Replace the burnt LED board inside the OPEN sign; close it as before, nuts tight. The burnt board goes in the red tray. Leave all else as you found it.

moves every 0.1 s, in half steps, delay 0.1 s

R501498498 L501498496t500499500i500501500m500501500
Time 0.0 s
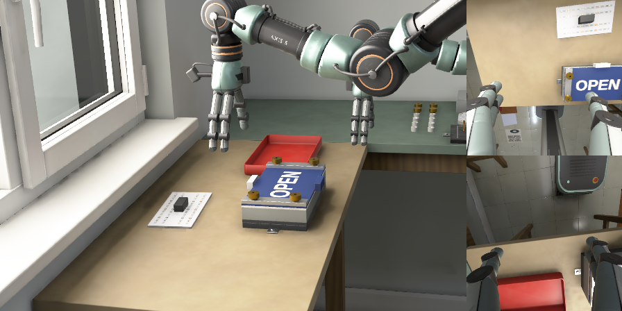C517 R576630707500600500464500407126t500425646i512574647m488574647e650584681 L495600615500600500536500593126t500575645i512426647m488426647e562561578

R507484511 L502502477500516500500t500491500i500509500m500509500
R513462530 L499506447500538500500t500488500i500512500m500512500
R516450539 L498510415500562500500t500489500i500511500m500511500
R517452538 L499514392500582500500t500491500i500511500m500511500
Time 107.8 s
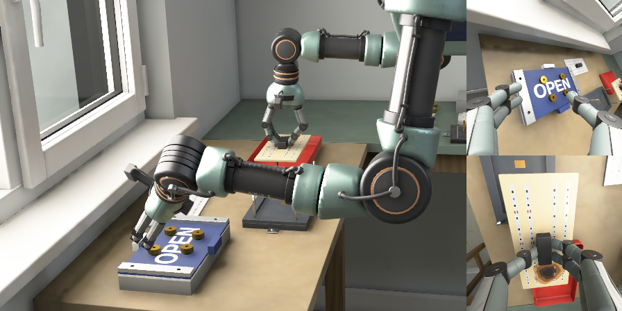C517 R526631704494599511404492527016t500484645i512516646m488516646e606571679 L460624566474566571555450567070t500544646i512457646m488457647e552589502

R508496623502502501500
R507496625
R508500617
R507520591
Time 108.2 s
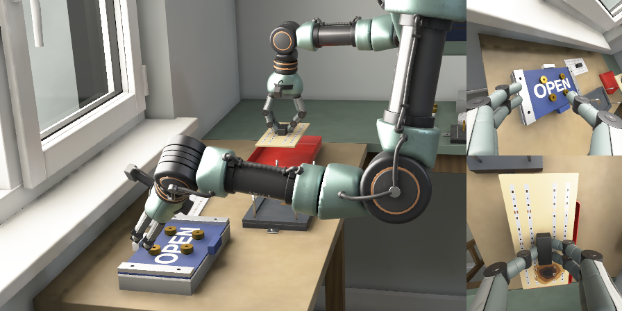C517 R528631732494599511404492527016t500484645i512516646m488516646e600563688 L460624566474566571555450567070t500544646i512457646m488457647e552589502

R504540554
R502554524
R501552503
R502532494
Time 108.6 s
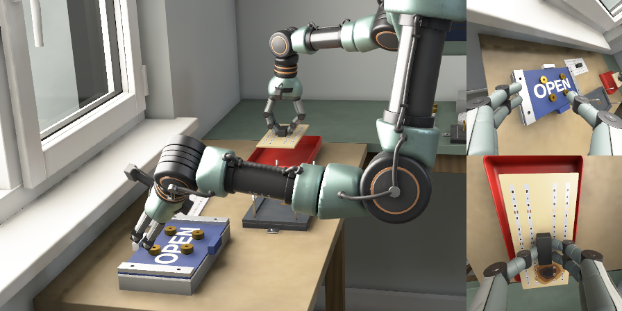C517 R529639747494599510404492528016t500484645i512516646m488516646e589563688 L460624566474566571555450567070t500544646i512457646m488457647e552589502

hold
hold
hold
hold
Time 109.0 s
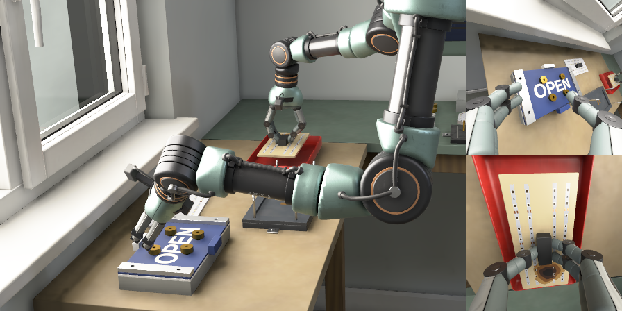C517 R529643747494599511404492527016t500484645i512516646m488516646e587564686 L460624566474566571555450567070t500544646i512457646m488457647e552589502

hold
R499496496
hold
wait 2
R505512493500498500500
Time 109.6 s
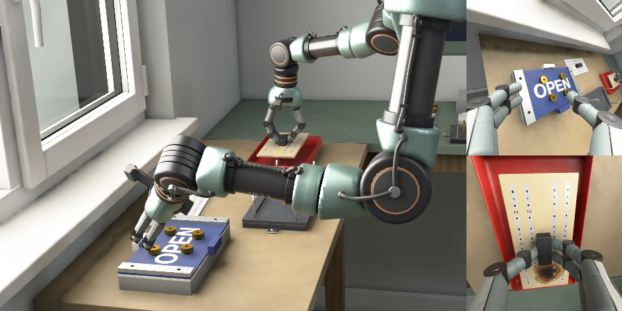C517 R529643746494599511404492527016t500484645i512516646m488516646e587564686 L460624566474566571555450567070t500544646i512457646m488457647e552589502

R505530491
R503534492
R501528496
R503522497
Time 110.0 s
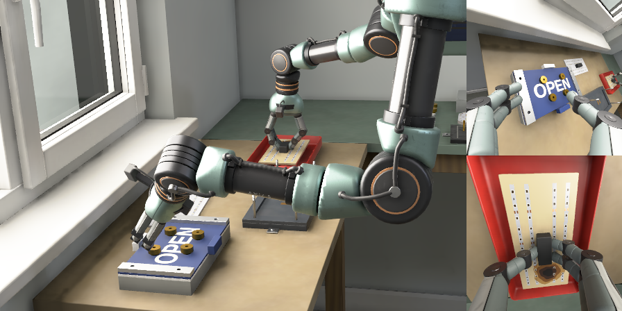C517 R529648746494599511404492526016t500484645i512516646m488516646e585566685 L460624566474566571555450567070t500544646i512457646m488457647e552589502

R501512496
R501504496
hold
hold
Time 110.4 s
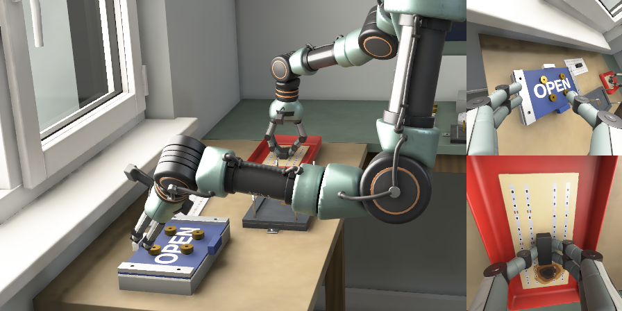C517 R529652745494599511404492526016t500484645i512516646m488516646e583566684 L460624566474566571555450567070t500544646i512457646m488457647e552589502

hold
R503500499500498500500t500513495i500489496m500490496
Rt500501500i500499500m500499500
R503500499500498500500t500498500i500501500m500501500
R501494498500496500500t500497500i500502500m500502500
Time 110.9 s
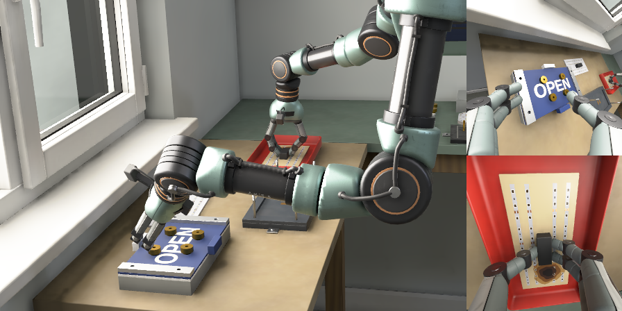C517 R529652745494599511404492526017t500483645i512517646m488517646e583566684 L460624566474566571555450567070t500544646i512457646m488457647e552589502

R501464498500500500500t500496500i500503500m500503500
R501428496500504500500t500492500i500508500m500508500
R494410485t500485500i500514500m500514500
R481412470499500502500t500487500
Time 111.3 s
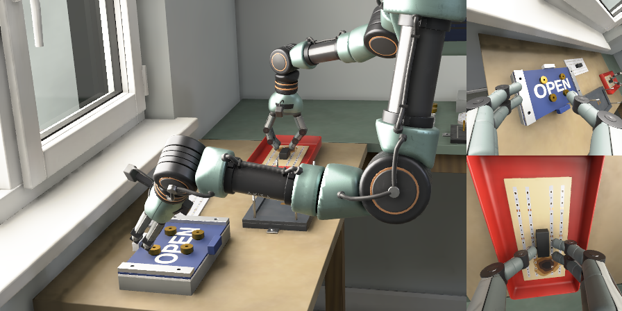C517 R529645745495599511404492526025t500478645i512521647m488521646e588565686 L460624566474566571555450567070t500544646i512457646m488457647e552589502

R465446450m500509500
R450480432497498501500i500504500
R435498414497498503500
R425498406497498503500
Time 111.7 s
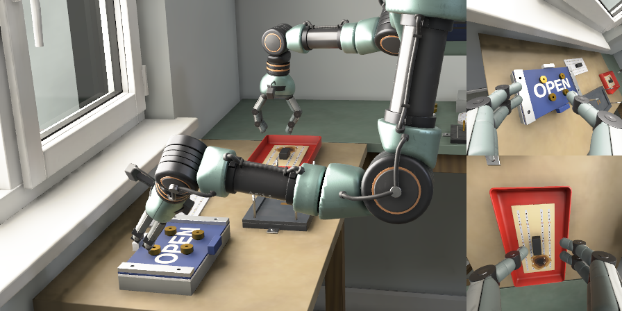C517 R521633735493599510404491525050t500466645i512533647m488533646e591566685 L461624566474566571555450567070t500544646i512457646m488457647e552589502

R423498399
R425496400497498501500
R426496401497498503500
R426496402497498503500
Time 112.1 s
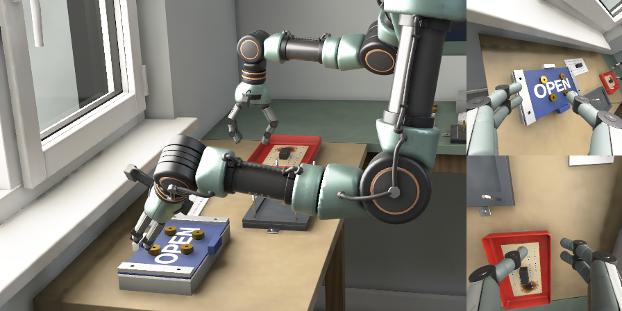C517 R504633715492599508404490524051t500465645i512533647m488533646e580574674 L460624566474566571555450567070t500544646i512457646m488457647e552589502

R424498402497496503500
R426500402
R429498406497498501500
R429496406497498503500
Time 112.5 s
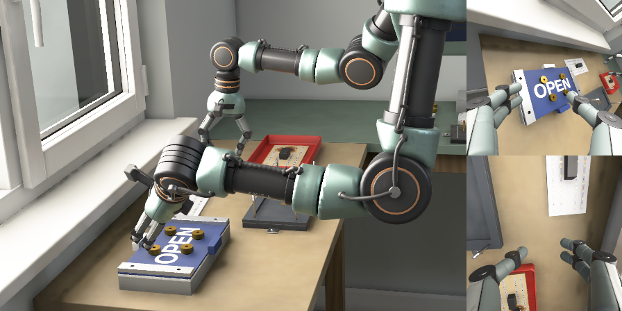C517 R487633693490599506403489523051t500465645i512533647m488533646e567578660 L460624566474566571555450567070t500544646i512457646m488457647e552589502

R426498402497498503500
R428498407497498503500
R439496420
R453498435499498502500
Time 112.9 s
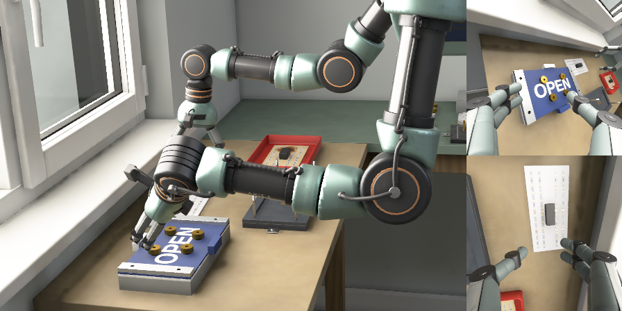C517 R470633673488599504403488522051t500465645i512533647m488533646e553576646 L460624566474566571555450567070t500544646i512457646m488457647e552589502

R476498466499498502500
R497498490
hold
R504498501
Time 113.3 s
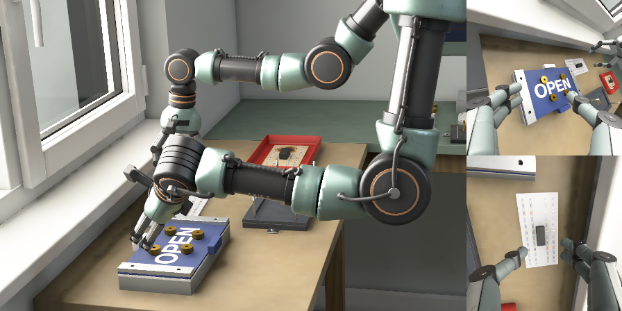C517 R463633664487599503403487520051t500465645i512533647m488533646e548573641 L460624566474566571555450567070t500544646i512457646m488457647e552589502

hold
hold
R502498501
R503500503
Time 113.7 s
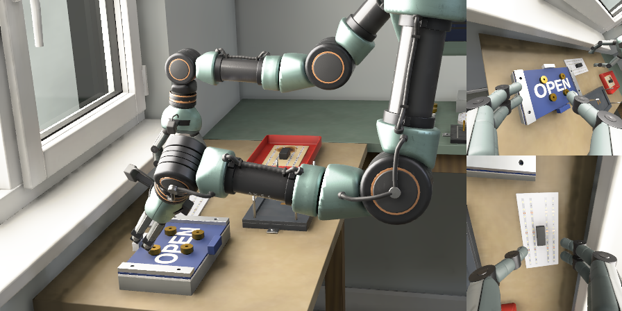C517 R463633664487599503403487520051t500465645i512533647m488533646e548573641 L460624566474566571555450567070t500544646i512457646m488457647e552589502

hold
R502498501
hold
hold
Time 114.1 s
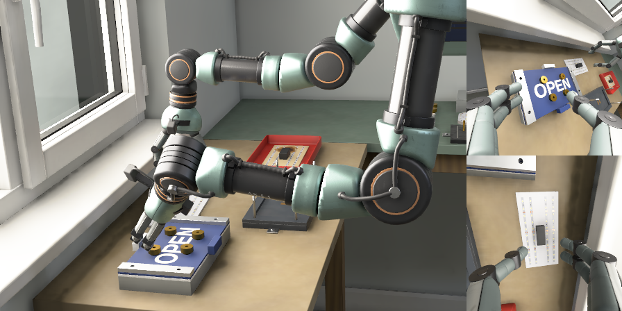C517 R463633665487599503403487520051t500465645i512533647m488533646e548573641 L460624566474566571555450567070t500544646i512457646m488457647e552589502

R503516499500502500500t500505500i500495500m500495500
R502536501498504499500
R502554501i500495500
R501564503499502502500t500505500i500495500m500495500
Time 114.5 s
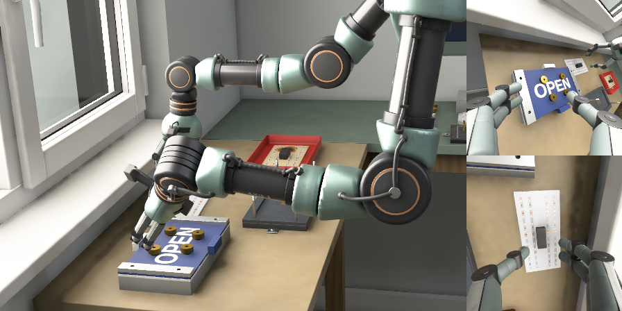C517 R463639665488599502403487522043t500469645i512530647m488530647e547572641 L460624566474566571555450567070t500544646i512457646m488457647e552589502

R502564501t500505500i500495500m500495500
R502552501500502500500i500495500m500495500
R503532499t500505500i500495500m500495500
R503514499t500505500i500495500m500495500
